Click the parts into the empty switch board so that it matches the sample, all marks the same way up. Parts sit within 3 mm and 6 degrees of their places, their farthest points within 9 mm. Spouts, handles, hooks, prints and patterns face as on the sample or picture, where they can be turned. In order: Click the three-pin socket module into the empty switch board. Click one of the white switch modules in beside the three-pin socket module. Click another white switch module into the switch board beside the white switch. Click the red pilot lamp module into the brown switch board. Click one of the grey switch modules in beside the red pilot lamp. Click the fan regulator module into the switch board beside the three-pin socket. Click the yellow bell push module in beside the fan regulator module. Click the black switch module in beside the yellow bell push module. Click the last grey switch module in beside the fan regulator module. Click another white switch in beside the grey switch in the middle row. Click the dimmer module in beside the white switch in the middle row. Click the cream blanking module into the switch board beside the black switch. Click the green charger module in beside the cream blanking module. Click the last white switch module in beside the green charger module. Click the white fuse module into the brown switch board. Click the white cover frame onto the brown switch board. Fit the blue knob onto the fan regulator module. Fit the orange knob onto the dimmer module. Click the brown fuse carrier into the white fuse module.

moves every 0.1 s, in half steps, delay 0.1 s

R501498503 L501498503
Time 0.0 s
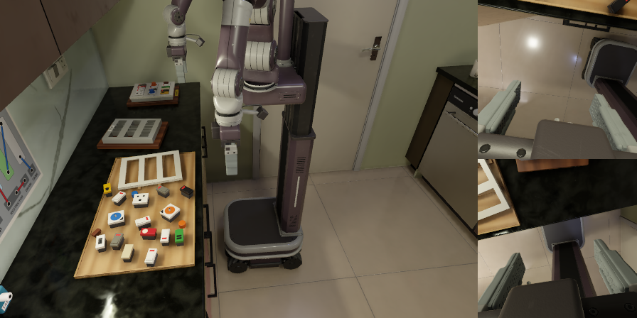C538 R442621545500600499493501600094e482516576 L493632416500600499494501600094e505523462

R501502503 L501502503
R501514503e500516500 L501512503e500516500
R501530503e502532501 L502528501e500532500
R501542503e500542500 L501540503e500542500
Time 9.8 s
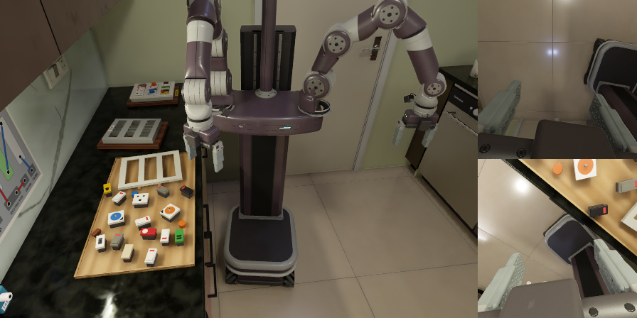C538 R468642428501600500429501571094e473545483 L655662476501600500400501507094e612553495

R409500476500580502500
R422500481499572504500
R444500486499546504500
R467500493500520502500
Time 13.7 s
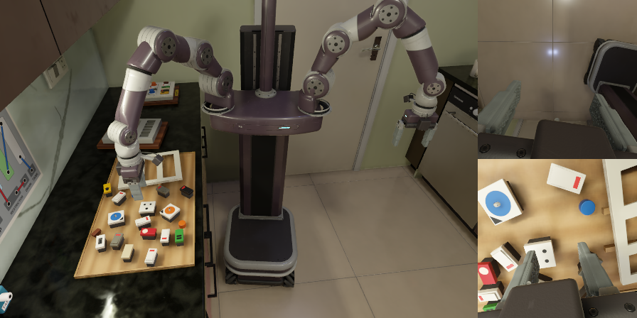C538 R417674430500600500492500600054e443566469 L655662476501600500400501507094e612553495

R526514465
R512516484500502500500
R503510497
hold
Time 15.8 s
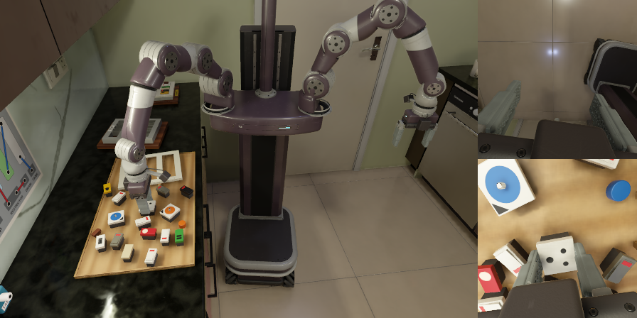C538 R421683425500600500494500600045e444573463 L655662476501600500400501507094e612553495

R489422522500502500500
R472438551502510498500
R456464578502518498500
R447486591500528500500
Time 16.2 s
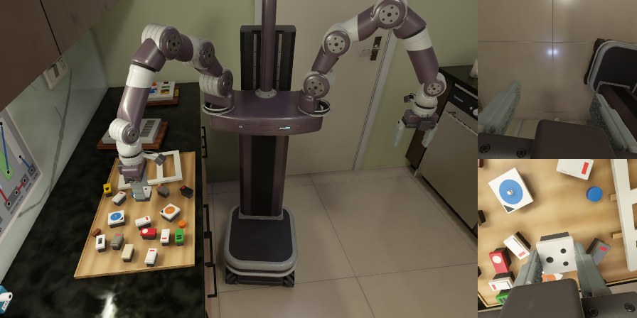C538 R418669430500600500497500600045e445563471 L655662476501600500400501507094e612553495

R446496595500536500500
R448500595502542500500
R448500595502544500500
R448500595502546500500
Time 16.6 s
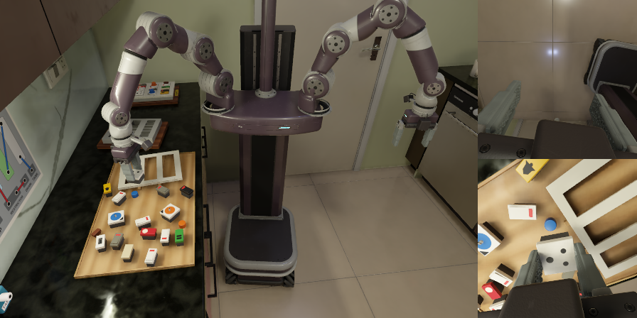C538 R405668452500600499526501597045e438558485 L655662476501600500400501507094e612553495

R446500597502546500500
R446498597502546500500
R448498595502548500500
R448500595502546500500
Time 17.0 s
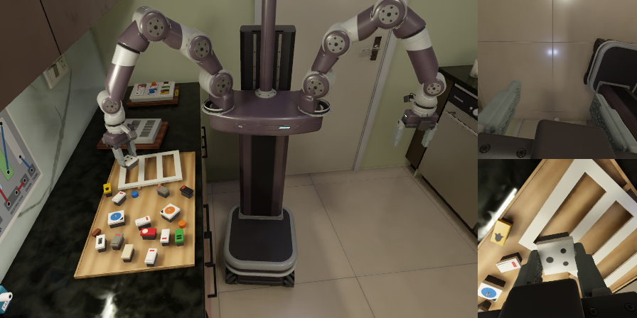C538 R395668470501600499554500584045e433557493 L655662476501600500400501507094e612553495

R446500595502546500500
R446500595504546501500
R446500595503548503500
R448500595502546502500
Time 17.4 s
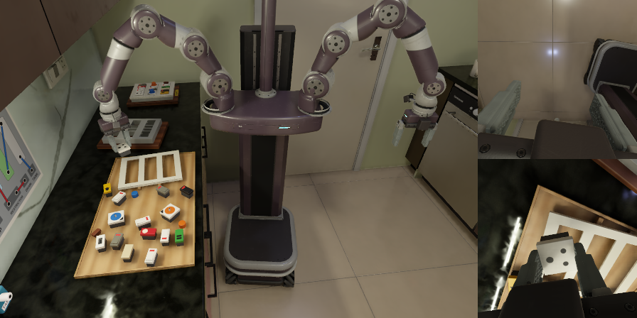C538 R383667490501600499579500561045e427559504 L655662477501600500400501507094e612553495

R448500595502546500500
R446500595502546500500
R446500595502546500500
R446500595502544500500
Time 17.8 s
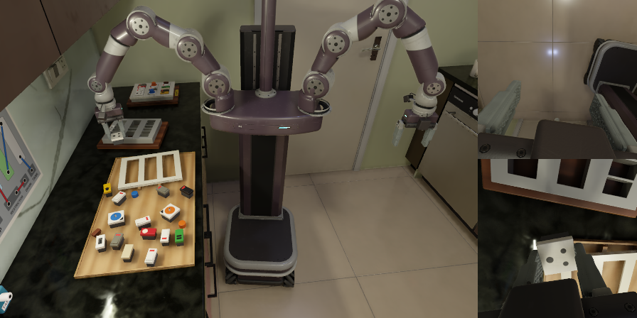C538 R372667511501600500595500530045e421562515 L655662477501600500400501507094e612553495

R447502593502538502500
R453506584502530502500
R460512571502522500500
R475516548502512500500
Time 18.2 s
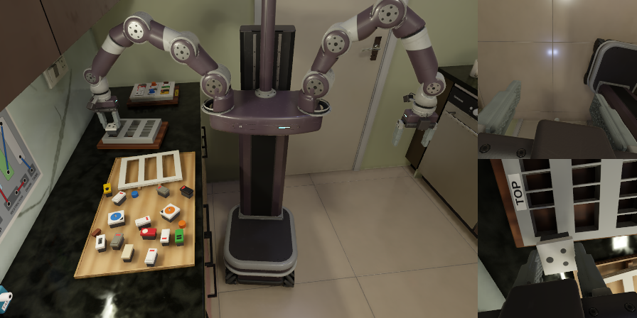C538 R361668530500600499600500503045e415569525 L655662477501600500400501507094e612553495

R487516524
R494510507
R500504502
hold
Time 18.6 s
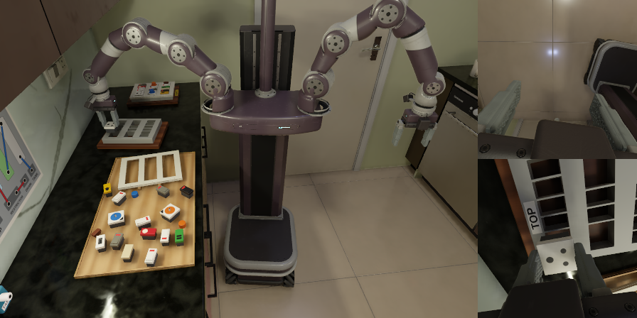C538 R357671537501600500600499498045e412573529 L655662477501600500400501507094e612553495

hold
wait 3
R502498498
R503498497
hold
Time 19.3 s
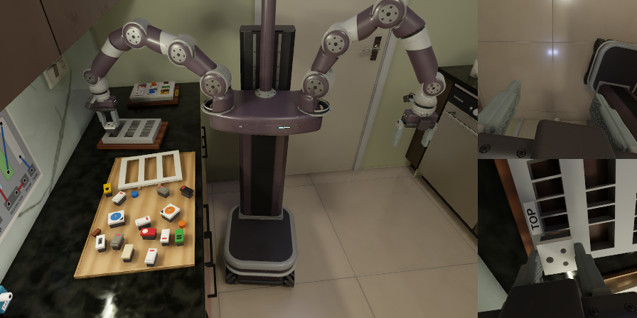C538 R357671537500600500600500498045e412573529 L655662477501600500400501507094e612553495

hold
hold
R505504497
R508510493
R505514495
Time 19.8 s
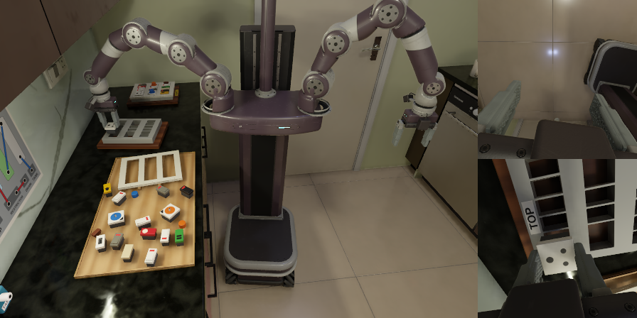C538 R358672536500600500600500498045e412573529 L655662477501600500400501507094e612553495

R502516498
R500516500
R500512498
R502506498
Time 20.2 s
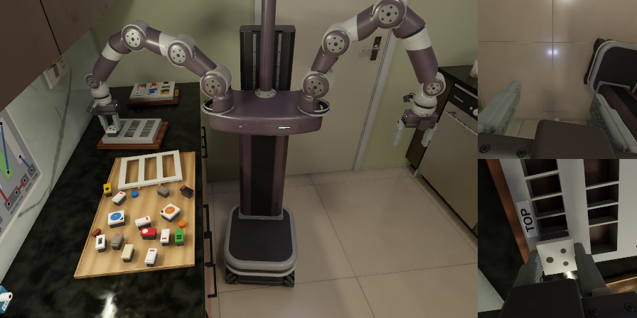C538 R358676536500600500600500497045e411575529 L655662477501600500400501507094e612553495

hold
hold
hold
R500508500
R502518500
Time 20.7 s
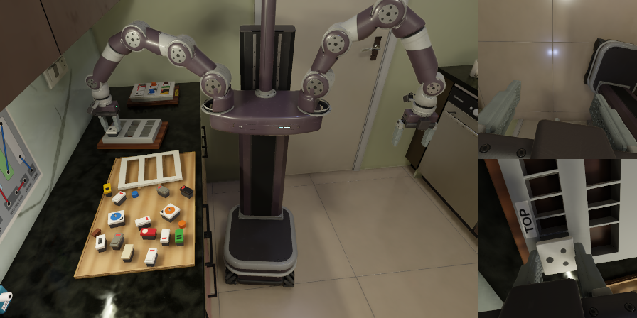C538 R358677536500600500600500498045e410576529 L655662477501600500400501507094e612553495

R502524500
R502526500
R502524498
R502526500
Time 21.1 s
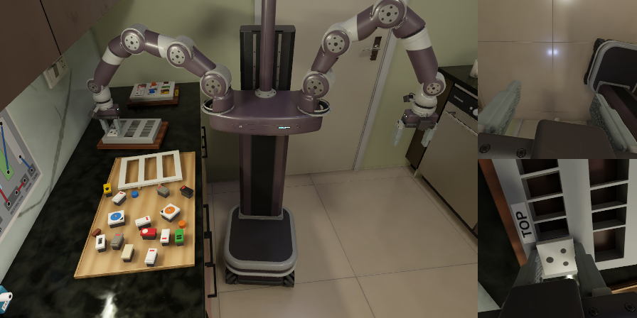C538 R358681536500600500600500498045e409578529 L655662477501600500400501507094e612553495

hold
R502524500
R502512500
R502498500
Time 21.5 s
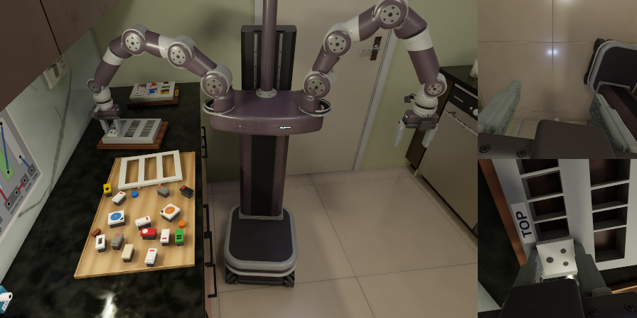C538 R358681536500600500600500498045e409579529 L655662477500600500400500507094e612553495

R502494500
hold
hold
R502494500500500500510
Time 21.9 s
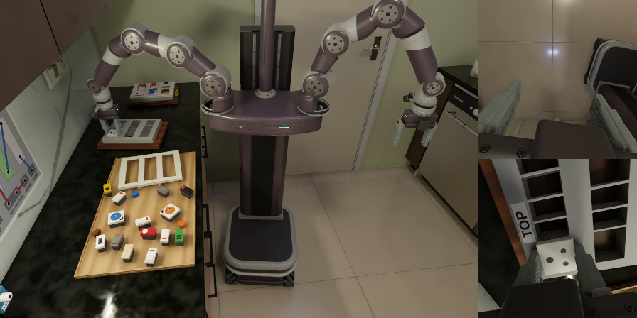C538 R358681536500600500600500498045e410578529 L655662477501600500400501507094e612553495

R502494500500500500509
hold
hold
R500496498
R501482496
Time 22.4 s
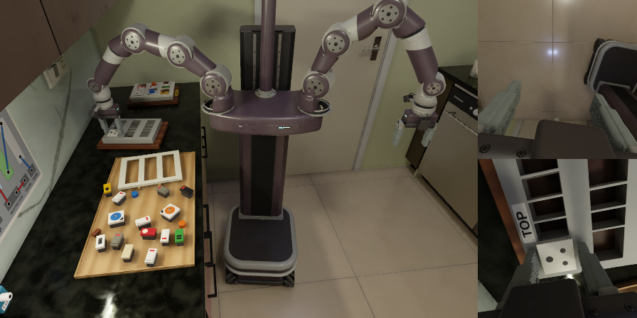C538 R358680536500600500600500498054e410578529 L655662477501600500400501507094e612553495

R505466487500498500506
R518468455500494500500
R530478421500488500500
R538488402500478500500
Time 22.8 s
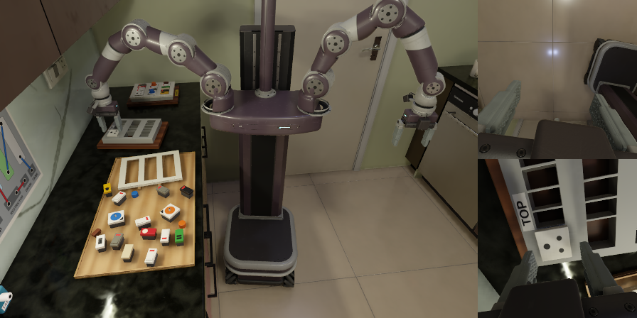C538 R359675532500600500600500500060e412573526 L655662477501600500400501507094e612553495

R539496398500468500500
R537500398500462498500
R537500398500460498500
R536498399498460500500
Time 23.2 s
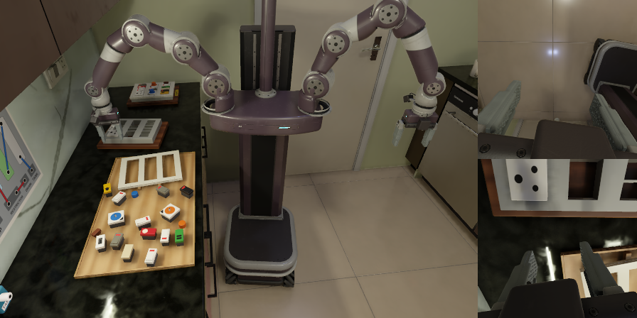C538 R368674507500600501597500525060e417567511 L655662477501600500400501507094e612553495

R538500400498458500500
R538500400498458500500
R537500398498458500500
R537500398498458498500
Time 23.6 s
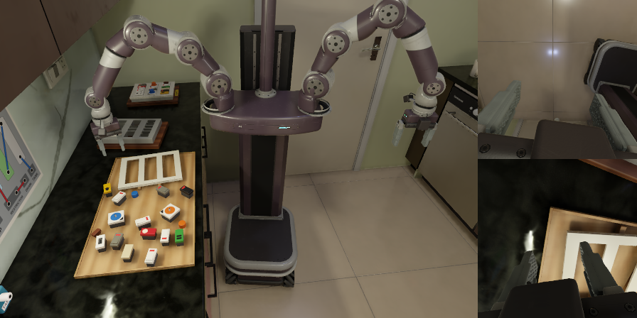C538 R375674488499600501587500550060e421566502 L655662477501600500400501507094e612553495

R536500399498460498500
R534500399498460500500
R534500399498458500500
R536500399498458500500
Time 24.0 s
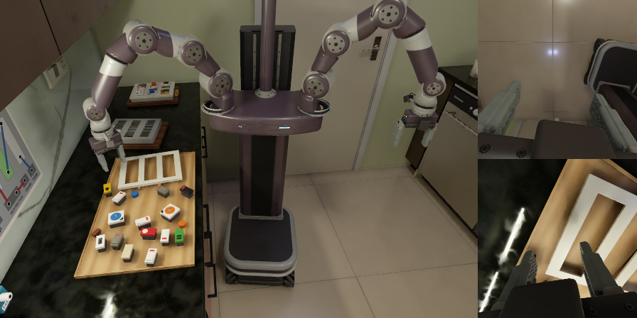C538 R383674466500600501568500574060e425567489 L655662476501600500400501507094e612553495

R536500401498462500500
R532506409498470500500
R527510422498478500500
R517514449500486500500
